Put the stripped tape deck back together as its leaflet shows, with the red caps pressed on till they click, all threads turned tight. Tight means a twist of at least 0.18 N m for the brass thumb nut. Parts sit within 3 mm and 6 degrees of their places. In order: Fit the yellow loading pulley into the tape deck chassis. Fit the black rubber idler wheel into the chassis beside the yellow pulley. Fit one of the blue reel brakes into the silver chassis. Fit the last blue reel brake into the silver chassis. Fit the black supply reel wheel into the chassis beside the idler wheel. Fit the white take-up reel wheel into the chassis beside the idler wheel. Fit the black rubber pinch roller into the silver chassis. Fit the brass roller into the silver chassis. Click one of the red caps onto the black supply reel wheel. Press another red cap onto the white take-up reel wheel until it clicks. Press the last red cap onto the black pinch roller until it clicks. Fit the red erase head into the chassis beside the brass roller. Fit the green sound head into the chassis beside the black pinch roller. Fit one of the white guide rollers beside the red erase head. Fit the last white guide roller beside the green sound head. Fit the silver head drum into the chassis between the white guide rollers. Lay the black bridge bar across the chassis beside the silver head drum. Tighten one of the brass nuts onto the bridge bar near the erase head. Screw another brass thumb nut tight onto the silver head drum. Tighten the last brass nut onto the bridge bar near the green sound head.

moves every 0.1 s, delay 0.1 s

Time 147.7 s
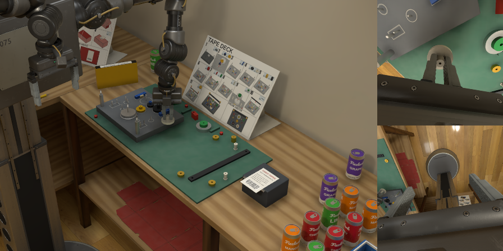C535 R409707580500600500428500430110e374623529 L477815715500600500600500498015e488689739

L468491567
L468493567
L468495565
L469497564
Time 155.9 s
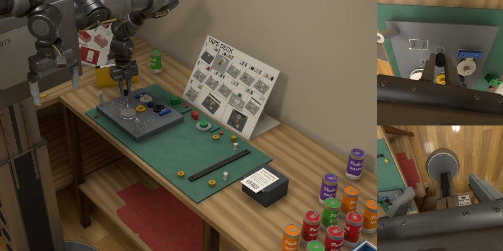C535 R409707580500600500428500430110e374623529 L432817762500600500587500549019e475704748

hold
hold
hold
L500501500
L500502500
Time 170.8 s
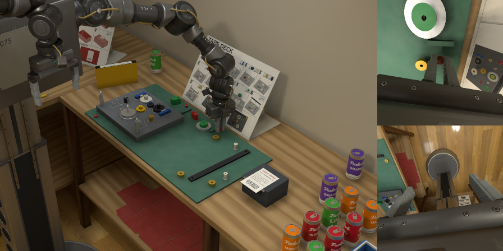C535 R410707580500600500428500430110e374623529 L529829715500600500587500549013e490713729

L434473533
L431477534
L431480535
L431484536
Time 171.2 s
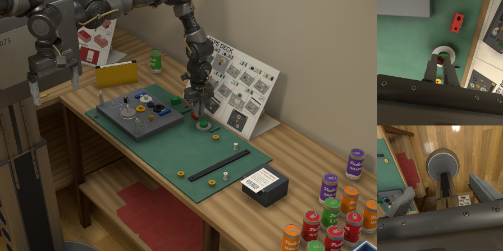C535 R409707580500600500428500430110e374623529 L506819727500600501587499549013e488690738

L430487537
L434492535
L441497531
L456504523
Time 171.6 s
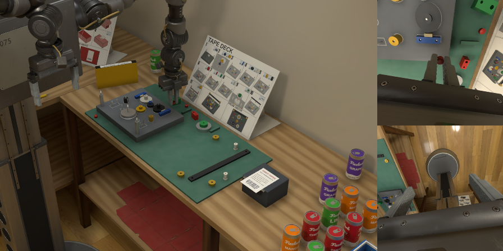C535 R409707580500600500428500430110e374623529 L481814740500600500587500549013e488682738

L473511514
L487513507
L496508502
hold
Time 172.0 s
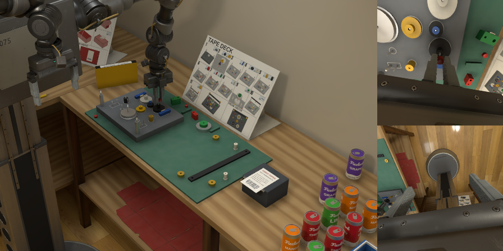C535 R409707580500600500428500430110e374623529 L468817747500600500587500549013e486687741

hold
hold
hold
L499501501
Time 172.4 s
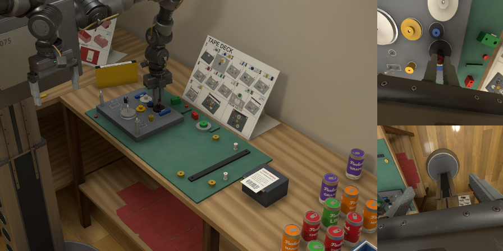C535 R409707580500600500428500430110e374623529 L468817747500600500587500549013e486688741

L499502501
L499504501
L500505500
L500506500
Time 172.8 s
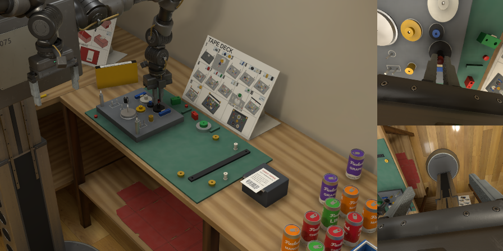C535 R409707580500600500428500430110e374623529 L468818747500600500587500549013e486688741

L500506500
L499507500
L499507500
L500506500
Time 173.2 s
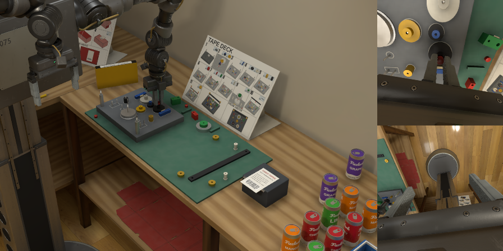C535 R409707580500600500428500430110e374623529 L468821747500600500587500549013e485691741

L499504500
L499502500
L499499500
hold
